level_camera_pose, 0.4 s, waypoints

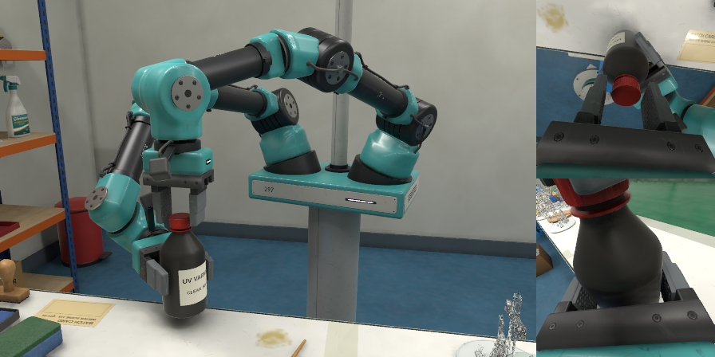R -135 329 670, 62 12 -77, -78 0 -63, 70. L -138 229 674, -1 100 -1, -97 -1 23, 45. Camera 1163, 0 25 97, 100 0 0
R466582418562512423422500437070 L465557418499600499403499523045

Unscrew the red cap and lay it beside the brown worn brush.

R466582418563512423422500437060 L465558418500600499403500523000
